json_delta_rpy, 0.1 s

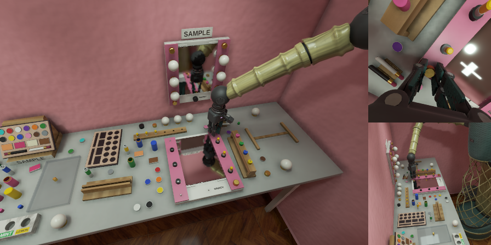R 719 -293 860, 0 0 -100, -10 99 0, 21. Camera 255 126 1541, 62 -32 -72, -46 -89 0

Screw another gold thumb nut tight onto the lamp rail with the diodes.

{"arm": {"position": {"x": 0.1, "y": 0.1, "z": -1.5}, "grip": 0.00}}
